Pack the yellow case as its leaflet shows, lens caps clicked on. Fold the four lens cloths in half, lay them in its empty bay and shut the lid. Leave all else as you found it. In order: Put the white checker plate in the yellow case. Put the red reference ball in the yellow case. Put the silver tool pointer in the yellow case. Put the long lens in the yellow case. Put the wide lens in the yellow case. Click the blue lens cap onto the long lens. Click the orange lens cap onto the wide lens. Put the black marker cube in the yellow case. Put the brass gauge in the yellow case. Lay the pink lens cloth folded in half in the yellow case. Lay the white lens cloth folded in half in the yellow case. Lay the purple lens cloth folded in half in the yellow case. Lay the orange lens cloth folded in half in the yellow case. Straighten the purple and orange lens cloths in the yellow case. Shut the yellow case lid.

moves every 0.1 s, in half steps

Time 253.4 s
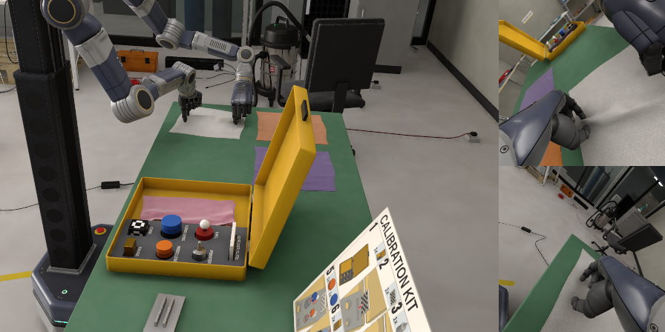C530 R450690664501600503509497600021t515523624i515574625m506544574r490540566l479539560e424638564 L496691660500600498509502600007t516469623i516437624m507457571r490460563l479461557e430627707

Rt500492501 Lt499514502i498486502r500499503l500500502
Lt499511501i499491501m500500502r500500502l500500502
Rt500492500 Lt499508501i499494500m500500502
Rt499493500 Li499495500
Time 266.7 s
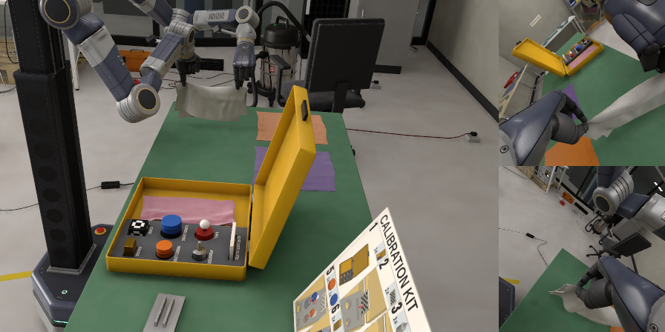C530 R450652650500600503505497600000t515543623i516555626m507545562r490543556l478542551e429634556 L497652648500600497506503600000t514460623i517447624m507455563r490457556l478458551e437618712

B501487500
B501475500
B502463500
B502453500
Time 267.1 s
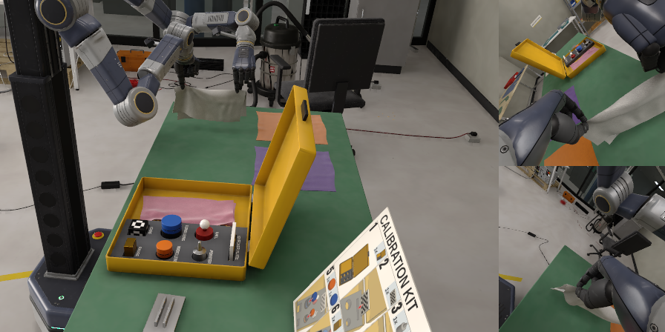C530 R449652641500600502505498600000t515543623i516555626m507545562r490543556l478542551e428634545 L496652639500600497506503600000t514460623i517447624m507455563r490457556l478458551e437618702

B503446500
B503441500
B503437500
B503436500
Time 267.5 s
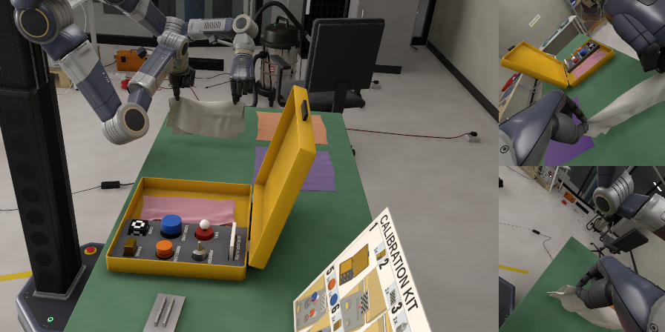C530 R448652614500600503505497600000t515543623i516555626m507545562r490543556l478542551e427634520 L495652612500600498506502600000t514460623i517447624m507455563r490457556l478458551e435618676

B503438500
B503442500
B502447500
B502455500
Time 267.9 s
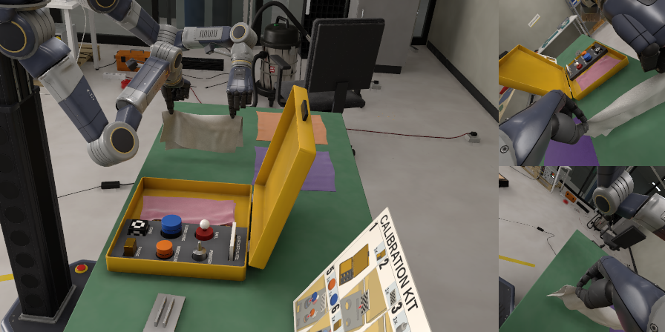C530 R447652588500600503505497600000t515543623i516555626m507545562r490543556l478542551e426634494 L494652585500600498506502600000t514460623i517447624m507455563r490457556l478458551e434618650

B502465500
B501476499
B500488500
hold
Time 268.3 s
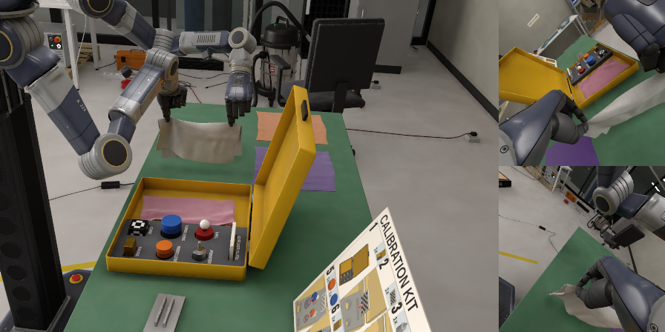C530 R446652576500600503506497600000t515543623i516555626m507545562r490543556l478542551e425634483 L493652574500600498506502600000t514460623i517447624m507455563r490457556l478458551e433618638

hold
hold
hold
hold
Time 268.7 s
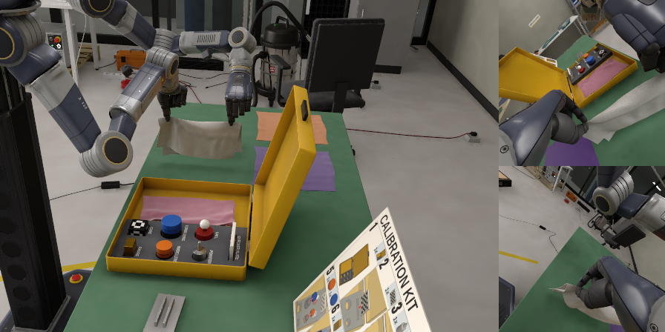C530 R446652578500600503505497600000t515543623i516555626m507545562r490543556l478542551e426634483 L493652576500600497506503600000t514460623i517447624m507455563r490457556l478458551e433618639

hold
hold
hold
hold
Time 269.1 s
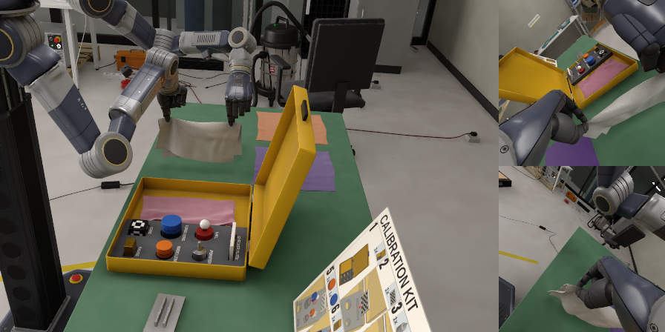C530 R446652577500600503505497600000t515543623i516555626m507545562r490543556l478542551e426634483 L493652575500600498506502600000t514460623i517447624m507455563r490457556l478458551e433618639

hold
hold
hold
hold
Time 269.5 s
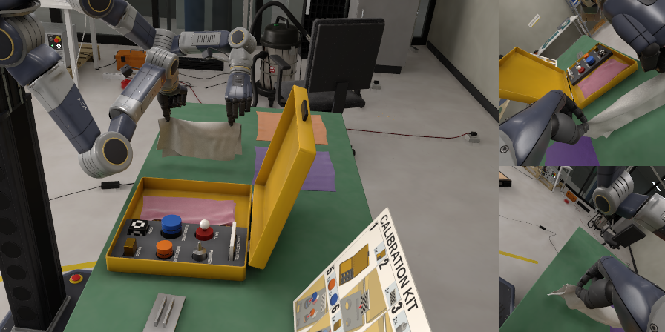C530 R446652577500600503505497600000t515543623i516555626m507545562r490543556l478542551e426634483 L493652575500600497506502600000t514460623i517447624m507455563r490457556l478458551e433618639

hold
hold
hold
hold
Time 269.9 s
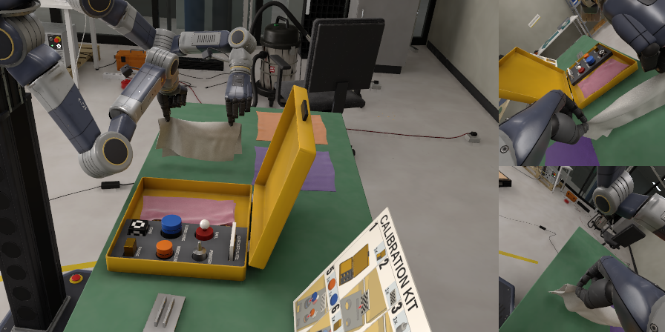C530 R446652577500600503505497600000t515543623i516555626m507545562r490543556l478542551e426634483 L493652575500600497506503600000t514460623i517447624m507455563r490457556l478458551e433618639

hold
hold
hold
hold
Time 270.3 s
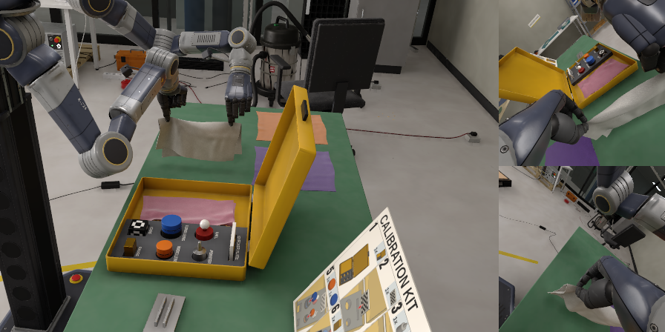C530 R446652577500600503505497600000t515543623i516555626m507545562r490543556l478542551e426634483 L493652575500600497506503600000t514460623i517447624m507455563r490457556l478458551e433618639

hold
hold
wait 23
R497500492 L497498492
R498500484 L498500484
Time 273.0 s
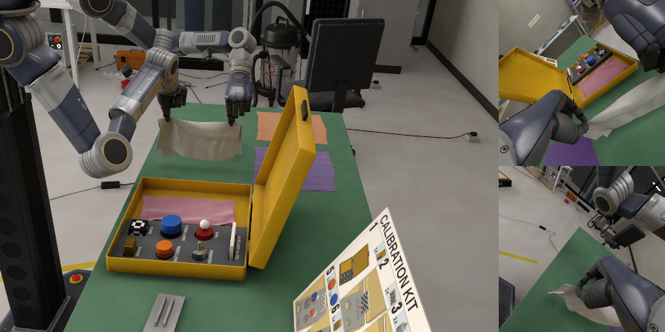C530 R446652577500600503505497600000t515543623i516555626m507545562r490543556l478542551e425634482 L493652575500600497506503600000t514460623i517447624m507455563r490457556l478458551e433618639

R499500472 L499500472
R499500460 L499500460
R499500452 L499500452
R498500446 L500502445
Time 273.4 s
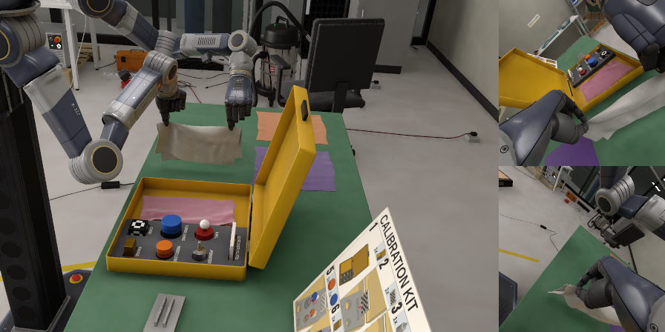C530 R446652569500600503505497600000t515543623i516555626m507545562r490543556l478542551e420636478 L493653567500600498506502600000t514460623i517447624m507455563r490457556l478458551e436618635

R498502443 L500502442
R501502443 L498500443
R500502445 L500500445e525492477
R500502445 L500502445e525490477
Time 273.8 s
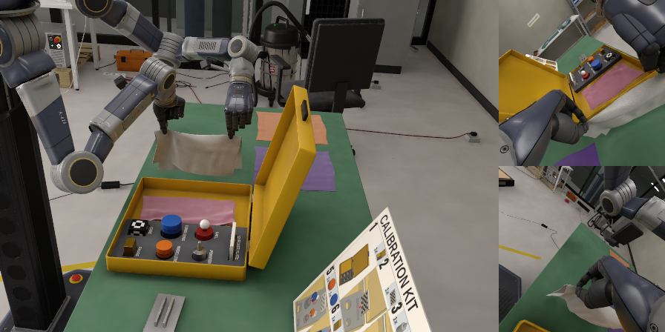C530 R447653558500600503506497600000t515543623i516555626m507545562r490543556l478542551e411640473 L494653556500600498506502600000t514460623i517447624m507455563r490457556l478458551e441618630

R500504445 L500504445
R498506443 L500504445
R498508443e463508487 L498506446
R498510446497500500500 L498510446
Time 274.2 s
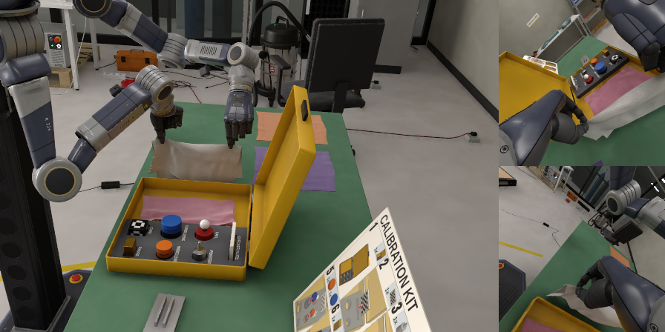C530 R447654544500600503506497600000t515543623i516555626m507545562r490543556l478542551e401642470 L494654542500600498506502600000t514460623i517447624m507455563r490457556l478458551e446617623

R499514449492500500500 L497514448497500500500
R497518451486500500500 L499516449494500500500
R496522452483500500500 L497520451493498499500
R497524453483500500500 L496524452493500499500
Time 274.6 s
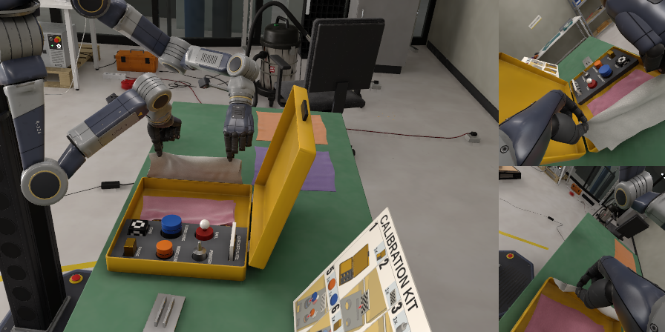C530 R447658533500600495506505600000t515543623i516555626m507545562r490543556l478542551e395644470 L494658531500600495505505600000t514460623i517447624m507455563r490457556l478458551e448618616

R496526455484500502500 L496526455493500502500
R496530458484500502500 L496528458494500500500e505504474
R496534458487500502500 L496532458496500499500
R495536459492500500500 L496534458496500499500
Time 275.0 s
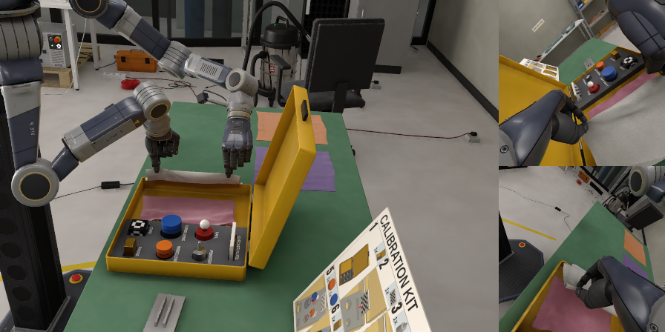C530 R446665523499599484506516599000t515543623i516555626m507545562r490543556l478542551e390645471 L494665521499600491506509599000t514460623i517447624m507455563r490457556l478458551e449620610

R496536460 L496536460
R496538460e461508527 L496536463
R496540463e464506529 L496538463
R496540466e471502519 L496540463
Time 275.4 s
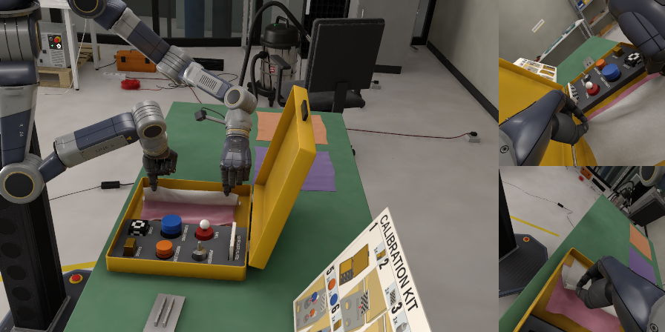C530 R446674514499599483506517598000t515543623i516556626m507545562r490543556l478542551e380647478 L493674512499599490506510599000t514460623i517447624m507455563r490457556l478458551e449621602

R496540466e479498491 L498540465
R495540465 L496538466
R495538468 L496536469
R495532473 L496530475
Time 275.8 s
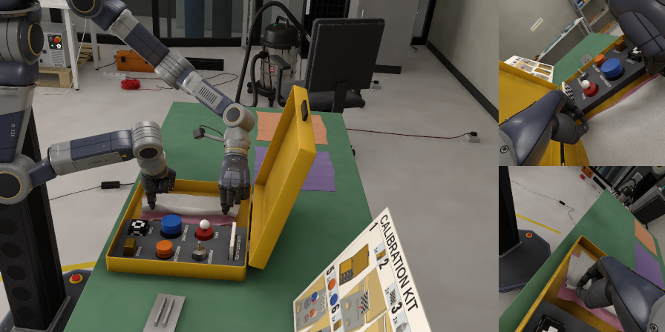C530 R445683507499599483506517598000t515543623i516556626m507545562r490543556l478542551e376646474 L493683504499599490506510599000t514460623i517447624m507455563r490457556l478458551e449622593

R495522482 L497520483
R497512492e498494482 L498512490
R498506496
hold
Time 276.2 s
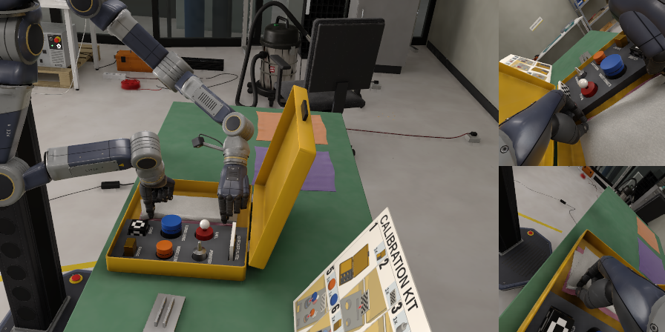C530 R445686504499598483506517598000t515543623i516556626m507545562r490543556l478542551e375644470 L493686501499599490506510599000t514460623i517447624m507455563r490457556l478458551e449622590

hold
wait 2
R497498503
L497498503
R499498504
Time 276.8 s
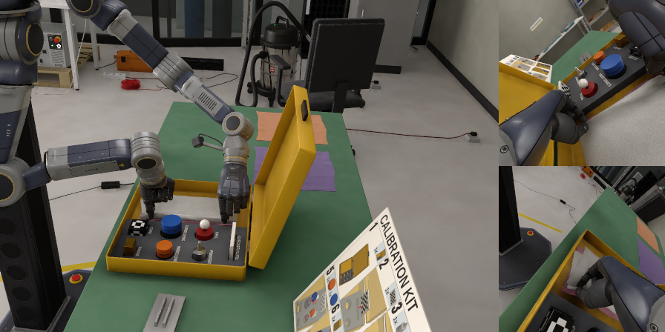C530 R445686504499599483506517598000t515543623i516556626m507545562r490543556l478542551e375644470 L493686501500599490506510599000t514460623i517447624m507455563r490457556l478458551e449622590

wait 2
R497500500
hold
L497498503
L499498504
L497500509
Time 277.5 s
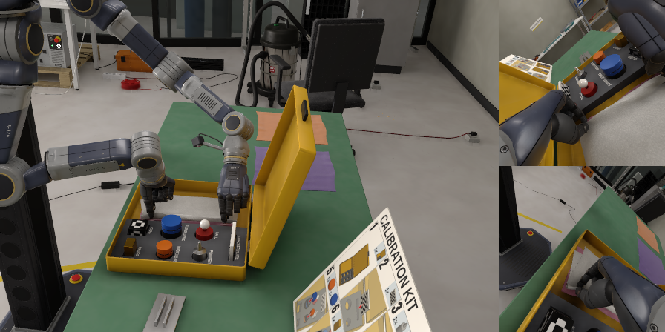C530 R445686504499599483506517598000t515543623i516556626m507545562r490543556l478542551e375645470 L493686502500599490506510599000t514460623i517447624m507455563r490457556l478458551e449622590

L497500511
L497498511
L497498511
L498498514
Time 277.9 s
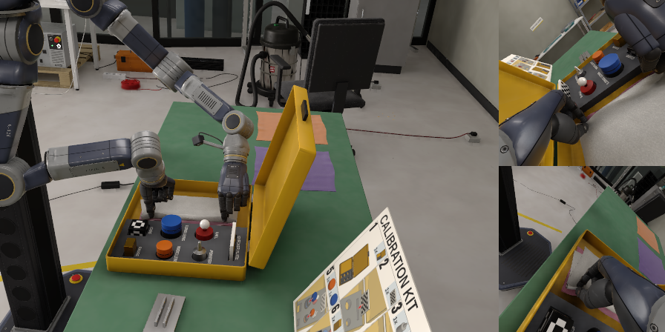C530 R445686504499599483506517598000t515543623i516556626m507545562r490543556l478542551e375645470 L493686504500599490506510599000t514460623i517447624m507455563r490457556l478458551e448623592

L498498514
L496500513
L497500511
L499498507
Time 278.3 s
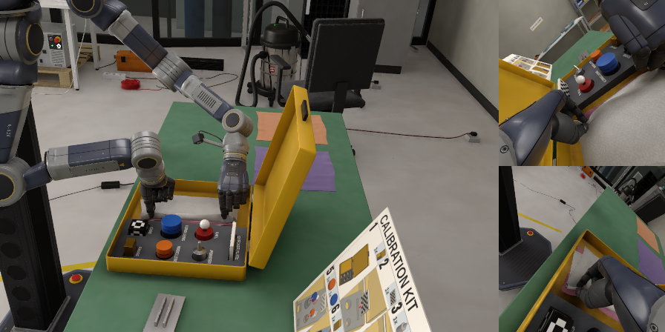C530 R445686504499599483506517598000t515543623i516556626m507545562r490543556l478542551e375645470 L492686507500599490506510599000t514460623i517447624m507455563r490457556l478458551e447624595

L499498504
hold
hold
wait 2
L497500497
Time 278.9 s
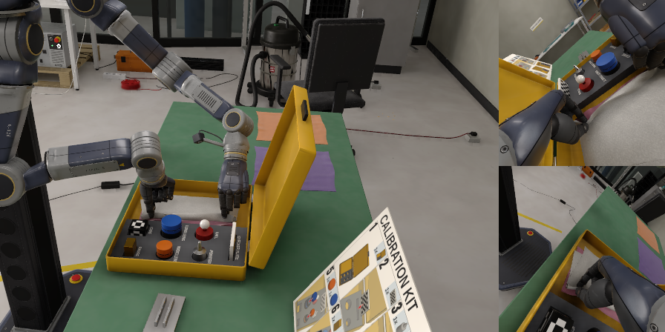C530 R445686504499599483506517598000t515543623i516556626m507545562r490543556l478542551e375645470 L492686507500599490506510599000t514460623i517447624m507455563r490457556l478458551e447624595

L498500493
L498498490
L498498487
L500500486
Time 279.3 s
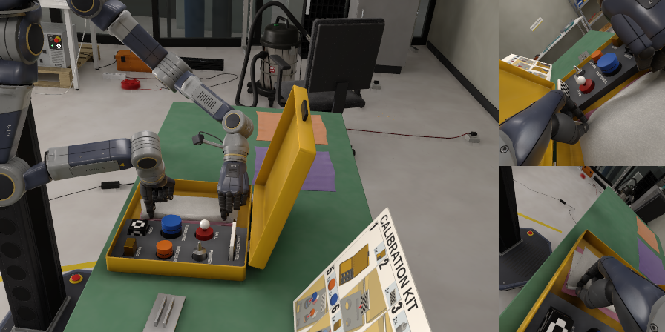C530 R445686504499599483506517598000t515543623i516556626m507545562r490543556l478542551e375645470 L492686505499599490506510599000t514460623i517447624m507455563r490457556l478458551e448623593

L500500486
L500500489
L498500493
L497498497
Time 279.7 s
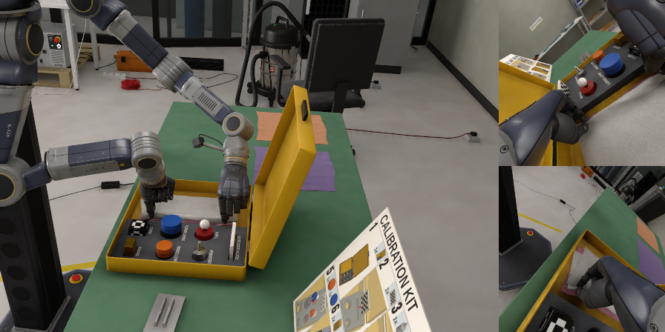C530 R445686504499599483506517598000t515543623i516556626m507545562r490543556l478542551e375645470 L493687502499599490506510599000t514460623i517447624m507455563r490457556l478458551e448622590

L499498499
hold
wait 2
Rt504526487i506468483m500500501r500500501l500500501 Lt505472486i505527485m500500501r500500501
Rt502514494i503481491m500498503r500499502l501498502 Lt503484494i503515494m500502503r500501502l501501503
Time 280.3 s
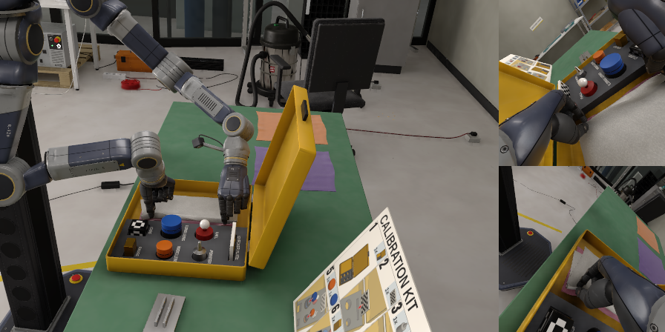C530 R445686504499599483506517598000t515543623i516556626m507545563r490543556l478542551e375645470 L493687502500599490506510599000t514460623i517447624m507455563r490457556l478458551e448622590

Rt500499500i500496498m500499506r500499505l501498504 Lt502499500i500501500m500501506r500502505l501503505
Rt499493502i498502500m500500506r500498505l501498507 Lt500504501i498496501m500500506r500502508l500501504
Rt498492502m500500506l500499506 Lt499504501i497495501m500500506l500501502
Rt500493502i498502500m500500506r500500502 Lt500504501i497495501m499500506r500500504l500500502
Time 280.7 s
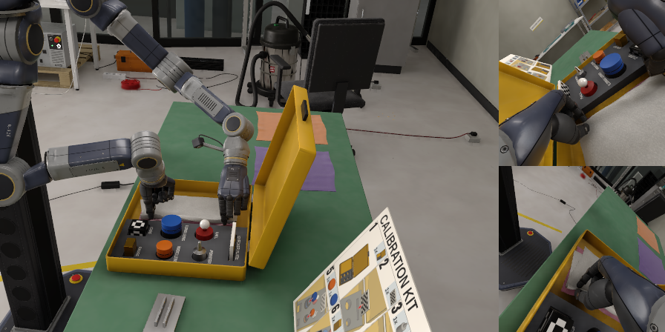C530 R445686504499599483506517598000t515538624i516557626m507544570r490541562l479539558e375645470 L493687502500599490506510599000t515463624i516444625m507456570r490460564l478460556e448622590

Rt500495500i499504499m500500502r500500502 Lt500505500i499495500r500500502
Ri499503500m500500502r500500502 Lt500503500m500500502l500500502
Rr500500502 Li500498500
Ri500501500r500500502 Li500499500l501500502
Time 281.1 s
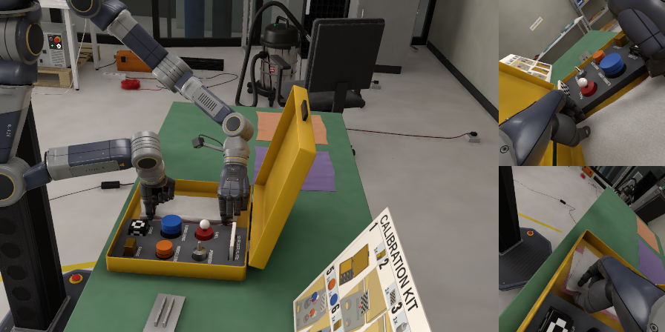C530 R445686504499599483506517598004t515533624i515561626m507544574r490541564l478539559e375645470 L493687502500599490506510599004t515467624i516439626m506456574r490460566l478461558e448622590

Rt500497500i499503500 Lt500503500i499497500
R496498502r500499501 L497496503
Ri500503500
R499498501 Li500499500
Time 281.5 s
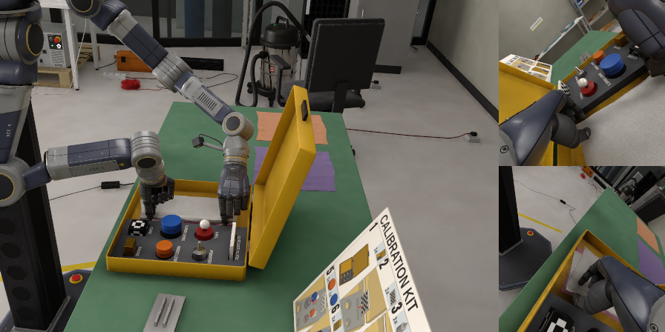C530 R445686504499598483506517598008t515530624i515563626m507544574r490540566l478539559e375644470 L493686502500599490506510599008t515470624i515437625m506456574r490460566l479461559e448622590

R499498501t501498500i500503500 L497498500t501503500i500497500
hold
Rt500498500 Lt500502500
hold
R497498500
hold
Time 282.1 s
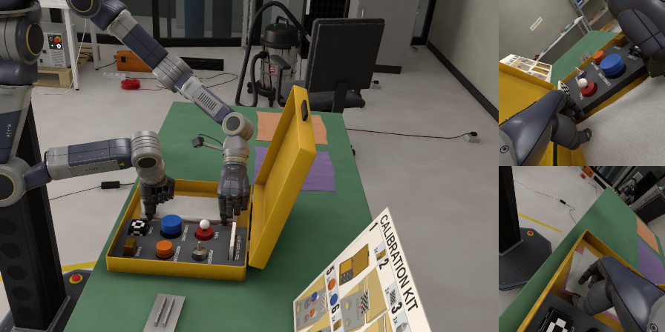C530 R445686504499599483506517598012t515528624i515566626m507544574r490540566l478539559e375645470 L493686502500599490506510599012t515472624i515434625m506456574r490460566l479461559e448622590

R497494503 L499492501
R499486504 L499484504e507492510
R497472509 L497472509
R498456514 L496454513
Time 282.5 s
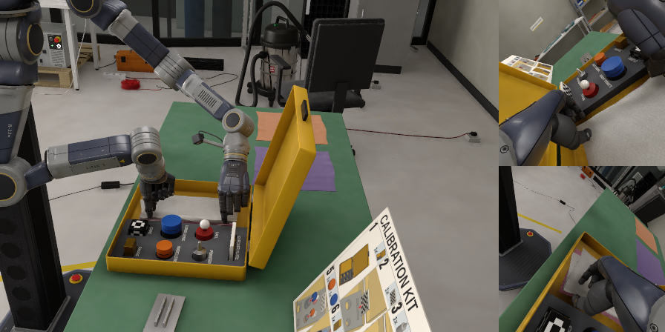C530 R445684504499599483506517598012t515528624i515566626m507544574r490540566l478539559e376645471 L493684502500599490506510599012t515472624i515434625m506456574r490460566l479461559e449621592

R498444526501500499500t500499500i500501500 L496442524t500501500i500499500
R497442544504498496500 L497440541503500497500
R497448555508498494500t500498500i500502500 L496446557505500494500t500502500i500498500
R498456564511500494500 L495454567505500494500t500502500e495496561
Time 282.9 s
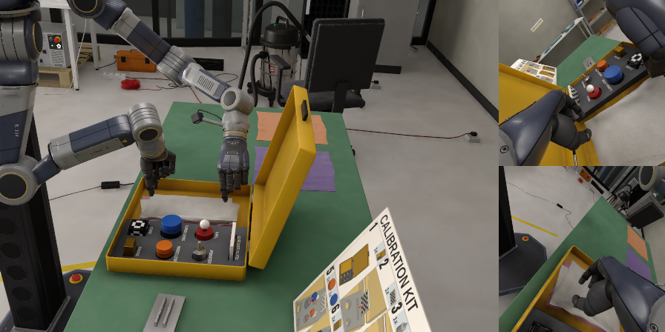C530 R446671513502599486505514599013t515527624i515567626m507544574r490540566l478539559e380646474 L492671510502600491506508599013t515473624i515433625m506456574r490460566l479461559e450621602

R499464571513500493500t500497500i500503500 L496464571507500493500t500503500i499497500e492496561
R499470574511500491500 L499470574507500493500e487498557
R502476574510500490500t500497500i499503500 L501474575504500493500t500503500i500497500e480500553
R504480575510500490500 L502480576503500491500e475504553
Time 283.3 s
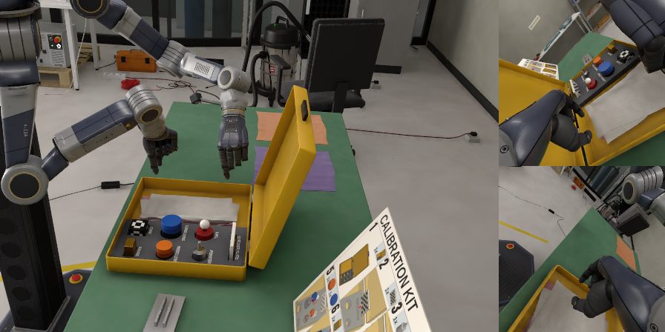C530 R446664530508600494506505600018t515524624i515570626m507544574r490540566l478539559e384646475 L493664527508600495506505600018t515476624i515430625m506456574r490460566l479461559e446621616

R504486578507500490500t500497500i500503500 L505488579503500491500t500503500i500497500e472506550
R505494579504498490500i500502500 L505494579503500491500e467508546
R505498579504498490500t500497500i500502500 L506498578503500491500t501503500i500498500e464508543
R506500578504500490500 L508500579501500490500t500502500e464508541
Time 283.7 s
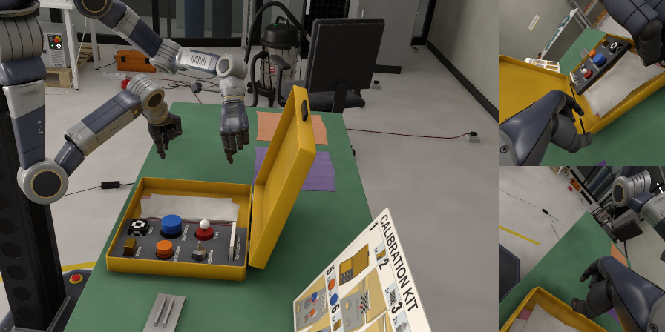C530 R448662547515599498505502600022t515521624i515572626m507544574r490540566l478539559e395644473 L495662544515599496506503600022t515479624i515427625m506456574r490460566l479461559e439623627

R506500578504500490500t500498500i500502500 L508498579501500490500t500502500i500498500
R505500579504500487500 L508498579500500492500
R505500573504500487500t500498500i500503500 L506500575501500493500t500502500i500498500
R505500565504500490500i500502500 L506498566501500493500i500498500
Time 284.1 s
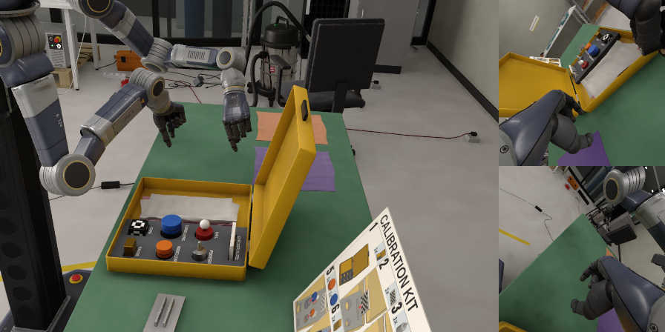C530 R450662565523597500505499600025t515519624i515575626m507544574r490540566l478539559e408642476 L497662562522597496506502600025t515481624i515425625m506456574r490460566l479461559e430625635

R503500549504500493500 L504498551501500493500t500502500
R502500530 L501500531
R502500516 L500500514501500499500
R500498503501500499500 L499498504
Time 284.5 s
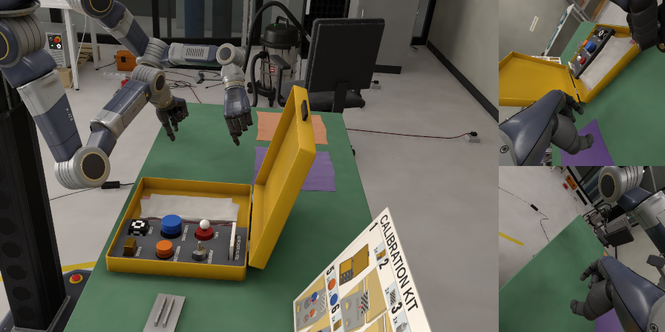C530 R451662573525597501505498600027t514518624i515576626m507544574r490540566l478539559e414640479 L498662570526597496506502600027t515483624i515424625m506456574r490460566l479461559e426625637

hold
R497500497 L499498499
hold
hold
hold
